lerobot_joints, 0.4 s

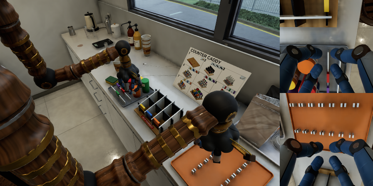R joints -27 -5 38 118 7 -100 -144, 549 -330 1056, 25 2 -97, -68 71 -16, 25, tips 0 -23 179, 22 0 178, 0 22 178, -23 0 178. L joints -79 -16 67 112 14 -103 62, 505 239 1000, 4 0 -100, -71 -70 -3, 31, tips 0 25 179, 25 0 179, 0 -26 179, -25 0 179. Torso joints 668. Base. Camera 174 -486 1641, 36 67 -65, 84 -54 -9
{"right_j1.pos": -26.5, "right_j2.pos": -4.6, "right_j3.pos": 38.0, "right_j4.pos": 118.2, "right_j5.pos": 7.0, "right_j6.pos": -100.1, "right_j7.pos": -143.7, "right_grip.pos": 13, "right_thumb_x.pos": 0.0, "right_thumb_y.pos": -22.9, "right_thumb_z.pos": 178.7, "right_index_x.pos": 22.1, "right_index_y.pos": -0.5, "right_index_z.pos": 178.4, "right_middle_x.pos": 0.1, "right_middle_y.pos": 21.8, "right_middle_z.pos": 178.5, "right_ring_x.pos": -22.6, "right_ring_y.pos": 0.2, "right_ring_z.pos": 178.3, "left_j1.pos": -79.4, "left_j2.pos": -15.6, "left_j3.pos": 66.8, "left_j4.pos": 112.5, "left_j5.pos": 13.9, "left_j6.pos": -103.3, "left_j7.pos": 62.0, "left_grip.pos": 16, "left_thumb_x.pos": 0.0, "left_thumb_y.pos": 25.2, "left_thumb_z.pos": 179.0, "left_index_x.pos": 25.2, "left_index_y.pos": -0.2, "left_index_z.pos": 178.7, "left_middle_x.pos": -0.3, "left_middle_y.pos": -25.7, "left_middle_z.pos": 178.8, "left_ring_x.pos": -25.2, "left_ring_y.pos": -0.1, "left_ring_z.pos": 178.7, "t1.pos": 667.9, "forward.pos": 0.0, "left.pos": 0.0, "turn_left.pos": 0.0}

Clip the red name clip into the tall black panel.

{"right_j1.pos": -26.5, "right_j2.pos": -4.6, "right_j3.pos": 38.0, "right_j4.pos": 118.2, "right_j5.pos": 6.9, "right_j6.pos": -100.1, "right_j7.pos": -143.7, "right_grip.pos": 13, "right_thumb_x.pos": 0.0, "right_thumb_y.pos": -23.0, "right_thumb_z.pos": 178.4, "right_index_x.pos": 22.2, "right_index_y.pos": -0.4, "right_index_z.pos": 178.4, "right_middle_x.pos": 0.1, "right_middle_y.pos": 22.3, "right_middle_z.pos": 178.4, "right_ring_x.pos": -22.5, "right_ring_y.pos": 0.2, "right_ring_z.pos": 178.3, "left_j1.pos": -74.5, "left_j2.pos": -21.1, "left_j3.pos": 70.4, "left_j4.pos": 109.4, "left_j5.pos": 20.0, "left_j6.pos": -98.3, "left_j7.pos": 54.2, "left_grip.pos": 16, "left_thumb_x.pos": 0.0, "left_thumb_y.pos": 25.8, "left_thumb_z.pos": 178.9, "left_index_x.pos": 24.9, "left_index_y.pos": -0.3, "left_index_z.pos": 178.8, "left_middle_x.pos": 0.3, "left_middle_y.pos": -25.6, "left_middle_z.pos": 179.2, "left_ring_x.pos": -25.4, "left_ring_y.pos": 0.3, "left_ring_z.pos": 178.7, "t1.pos": 667.8, "forward.pos": 0.1, "left.pos": 0.1, "turn_left.pos": 0.0}
